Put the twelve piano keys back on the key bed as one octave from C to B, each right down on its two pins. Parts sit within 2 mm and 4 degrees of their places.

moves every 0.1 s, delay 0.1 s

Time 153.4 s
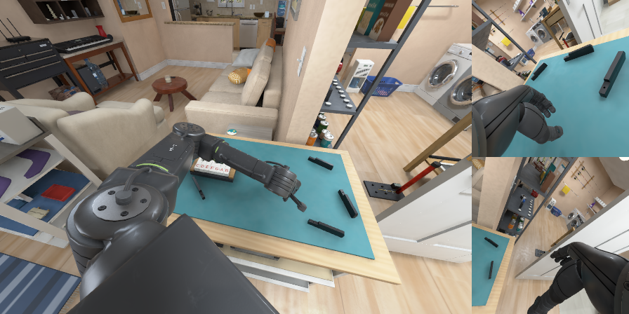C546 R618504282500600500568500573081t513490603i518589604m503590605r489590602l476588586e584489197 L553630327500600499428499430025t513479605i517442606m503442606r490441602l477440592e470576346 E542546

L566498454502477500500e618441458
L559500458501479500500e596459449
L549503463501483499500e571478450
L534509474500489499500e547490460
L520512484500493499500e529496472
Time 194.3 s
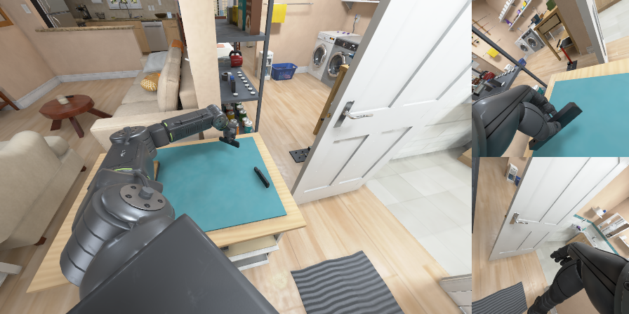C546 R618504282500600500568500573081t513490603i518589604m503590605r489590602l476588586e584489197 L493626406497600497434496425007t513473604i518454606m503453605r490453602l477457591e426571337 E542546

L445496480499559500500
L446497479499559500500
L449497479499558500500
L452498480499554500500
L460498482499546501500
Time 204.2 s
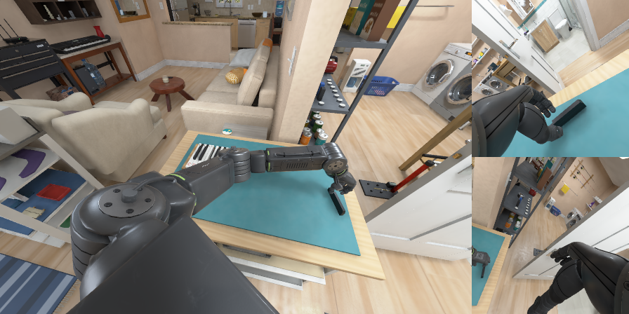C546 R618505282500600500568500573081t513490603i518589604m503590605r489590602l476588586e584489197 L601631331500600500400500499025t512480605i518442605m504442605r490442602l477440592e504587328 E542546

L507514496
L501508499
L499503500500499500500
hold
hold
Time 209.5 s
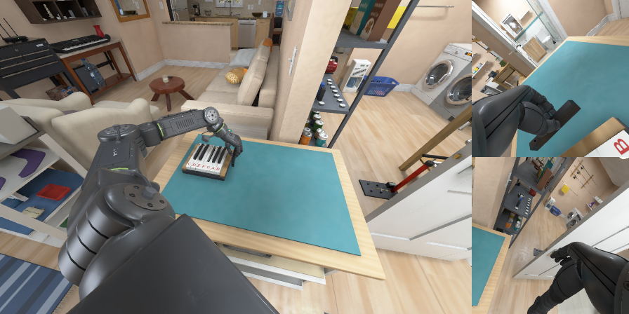C546 R619504282500600500568500573081t513490603i518589604m503590605r489590602l476588586e585489197 L493625384504600499403504524007t512470605i517450606m503451605r489452602l477455592e423569336 E542546

L436501528500504500500
L452505520
L470507512500502501500
L485505505
hold
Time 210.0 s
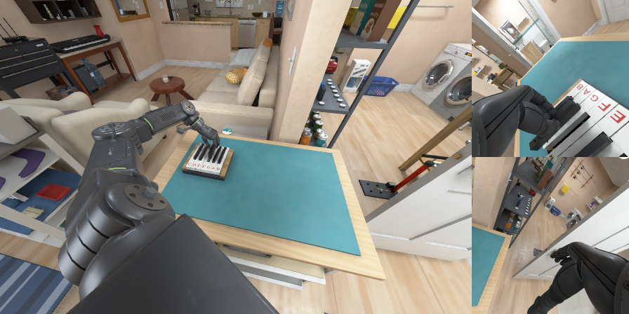C546 R619504282500600500568500573081t513490603i518589604m503590605r489590602l476588586e585489197 L473627393505600499404505528007t512470605i517450606m503451605r489452602l477455592e423569336 E542546

hold
Lt498487495r501502499
hold
hold
hold
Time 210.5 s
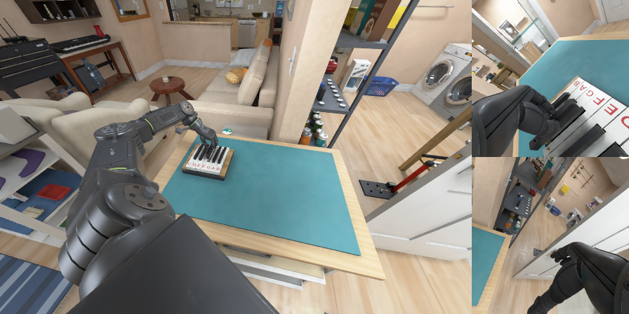C546 R619504282500600500568500573081t513490603i518589604m503590605r489590602l476588586e585489197 L471628394504600499404504529007t512470605i517450605m503451605r490452602l477455592e424569336 E542546

L501499498
hold
hold
hold
L501501497502501502500
L502503496503501504500
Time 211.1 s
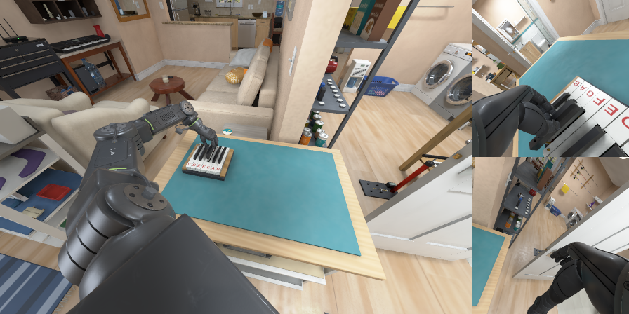C546 R619504282500600500568500573081t513490603i518589604m503590605r489590602l476588586e585489197 L471628394504600499404504529007t512470605i517450605m503451605r490452602l477455592e424569336 E542546

L502504496
L501504497500501502500t499487496m500505498
L500505498
L500505499498500501500
hold
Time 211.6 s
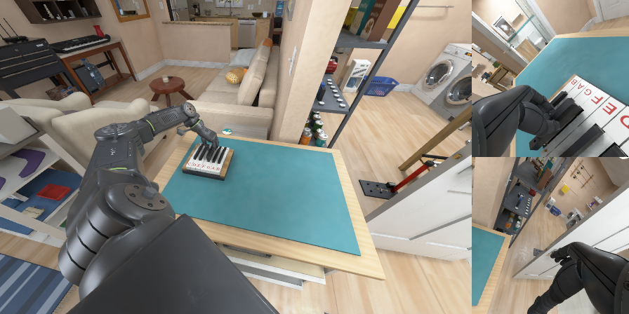C546 R619504282500600500568500573081t513490603i518589604m503590605r489590602l476588586e585489197 L472630393500600500405500530007t512470605i517451605m503451605r490452602l477455592e424570336 E542546

L501501499
hold
hold
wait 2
L500499499500501501500
hold
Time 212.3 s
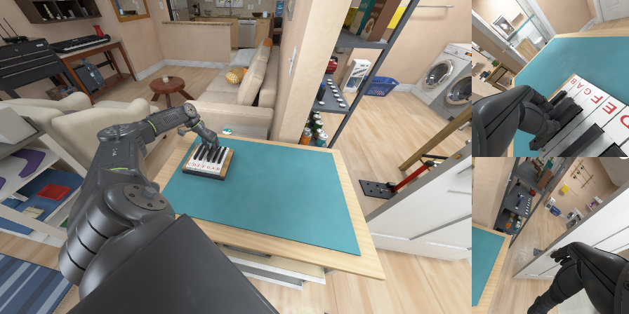C546 R619504282500600500568500573081t513490603i518589604m503590605r489590602l476588586e585489197 L472631394499600499404500530007t512470605i517451605m503451605r490452602l477455592e425570337 E542546

L500501500498501502500
L500502500497500501500
L500504499
L500505499500500500500
L499506498502500500500i500507498r499501500
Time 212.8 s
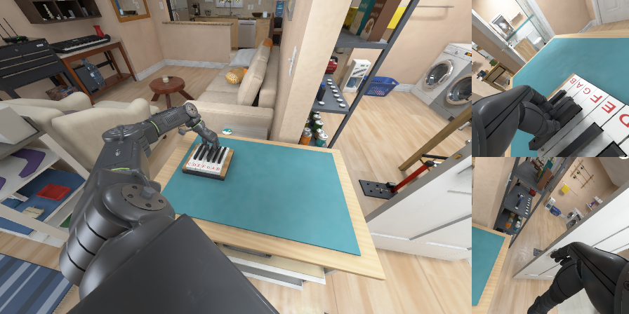C546 R619504282500600500568500573081t513490603i518589604m503590605r489590602l476588586e585489197 L472632394498600497405499530007t512470605i517451605m503451605r490452602l477455592e427572338 E542546

L499506498503500500500
L499506497504500499500
L500506497504500499500
L500506497504500499500
hold
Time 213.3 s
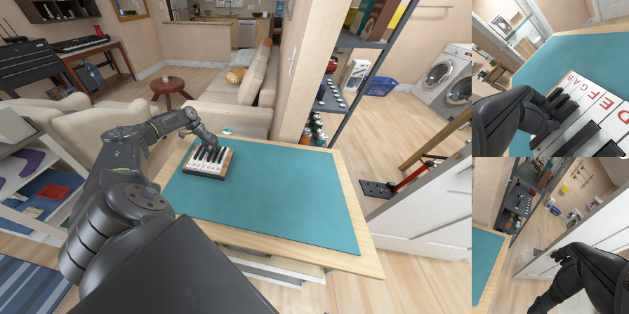C546 R619504282500600500568500573081t513490603i518589604m503590605r489590602l476588586e585489197 L472635394499600500405499530007t512470605i518451606m503451605r489452602l477455592e425572337 E542546

hold
L500499499499500500500
hold
hold
hold
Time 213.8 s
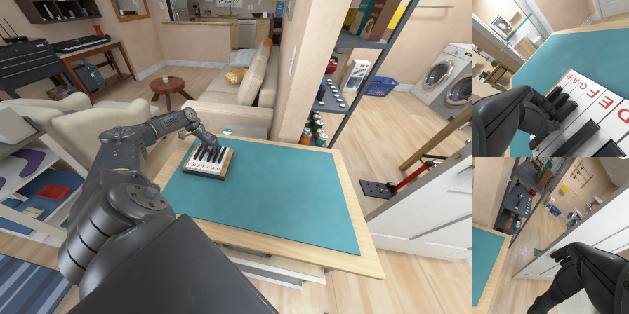C546 R619504282500600500568500573081t513490603i518589604m503590605r489590602l476588586e585489197 L472635394499600501405499530007t512470605i518451606m503451605r489452602l477455592e425572336 E542546

hold
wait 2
Lt500492498i500504499m500503499
Lt500499500i500501500m500501500r500501500
Lt500501500i500499500m500499500r500499500l500499500
Lt500501500i500498500m500498500r500498500l500498500
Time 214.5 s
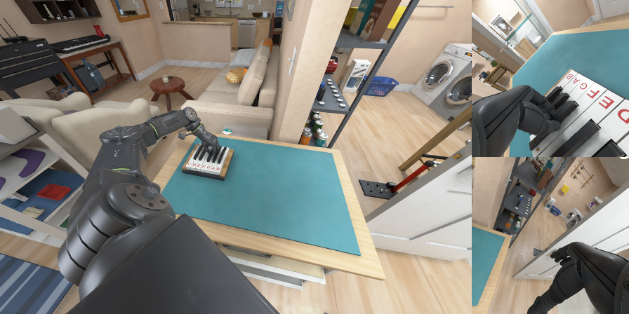C546 R619504282500600500568500573081t513490603i518589604m503590605r489590602l476588586e585489197 L472635394499600501405499530009t512472606i518450606m503451605r489452602l477455592e425572336 E542546

Lt500501500i500497500m500497500r500497500l500497500
Lt500502500i500497500m500496500r500496500l500496500
Lt500504499m500494500r500496500l500493500
Lt500503499m500493501l500493500
Lt500501499m500493501
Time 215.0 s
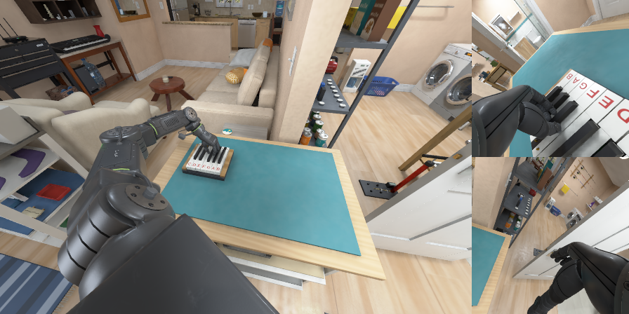C546 R619504282500600500568500573081t513490603i518589604m503590605r489590602l476588586e585489197 L472635394499600501405499530015t512475605i518447606m503448604r489447602l477447592e425572336 E542546

Lm500493502
L501498498m500493502
L501495498r501500500
L501491498m500493502
L500488498
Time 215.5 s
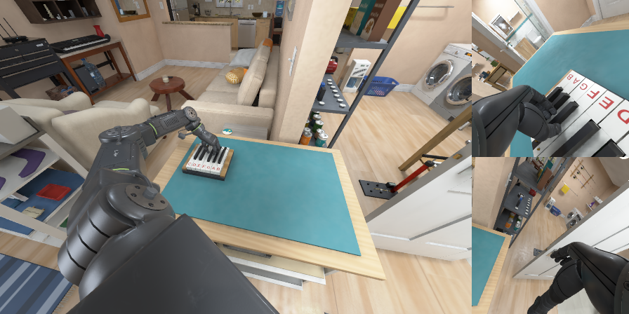C546 R619504282500600500568500573081t513490603i518589604m503590605r489590602l476588586e585489197 L472634393499600501405499530017t512475605i518447606m503443605r490446602l477445592e425571336 E542546

L500486499
L500487499m500503500
L500490499m500506499
L500494498m500506499
hold
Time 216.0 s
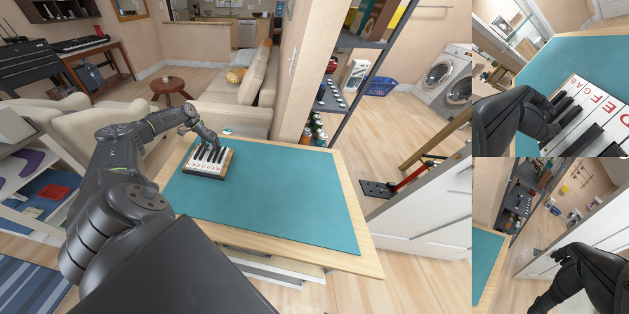C546 R619504282500600500568500573081t513490603i518589604m503590605r489590602l476588586e585489197 L472630394499600501405499530017t512475605i518447606m503444606r490446602l477445592e424570336 E542546

hold
Lm500501500
hold
L500498499t500502500i500498499m500498500r500498500l500498500
L500491499t500507500i500493499m500492500r500492500l500492500
L500483499500499500500t500513500i500487500m500487500r500487500l500487500
L500473498501496500500t501515500i500485500m500485500r500486500l500487500
L500465498500492500500r500489500l501492500
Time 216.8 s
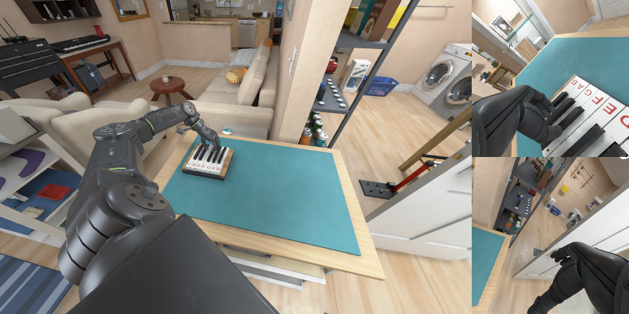C546 R619504282500600500568500573081t513490603i518589604m503590605r489590602l476588586e585489197 L472627394499600501405499530033t512483605i518438605m503438605r490437602l476435592e422567336 E542546

L500458498500485500500i500494500l501496500
L500453498500478500500l500497500
L500451498500475500500t500501500
L501452498500474500500l500498500
L501461498500479499500
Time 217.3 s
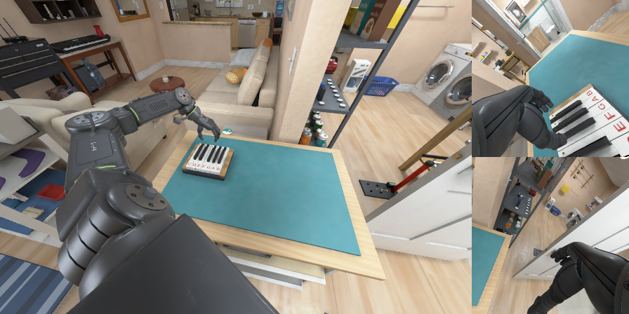C546 R619504282500600500568500573081t513490603i518589604m503590605r489590602l476588586e585489197 L472611393498600502400498508050t513492605i518429605m503430605r490429602l477428592e415558332 E542546

L501472498500485499500
L500484498500492499500
L500492499
hold
hold
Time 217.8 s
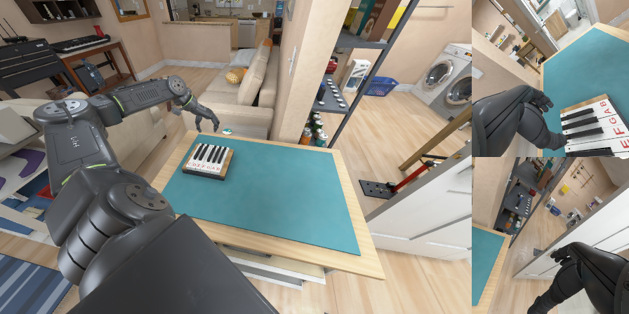C546 R619504283500600500568500573081t513490603i518589604m503590605r489590602l476588586e585489197 L472600393498600501401499488050t513492605i518429605m503429605r490429602l477427592e411550329 E542546

hold
hold
hold
hold
hold
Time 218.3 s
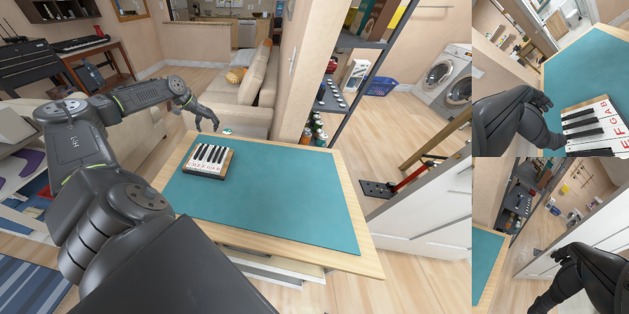C546 R619504282500600500568500573081t513490603i518589604m503590605r489590602l476588586e585489197 L472600393499600501401499487050t513492605i518429605m503429605r490429602l477427592e411550329 E542546

hold
hold
hold
hold
hold
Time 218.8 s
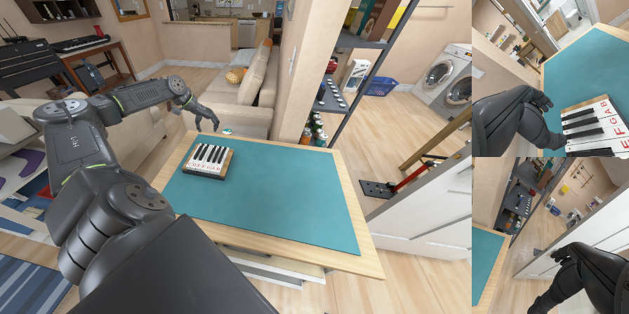C546 R619504282500600500568500573081t513490603i518589604m503590605r489590602l476588586e585489197 L472600393499600501401499487050t513492605i518429605m503429605r490429602l477427592e411550329 E542546

done
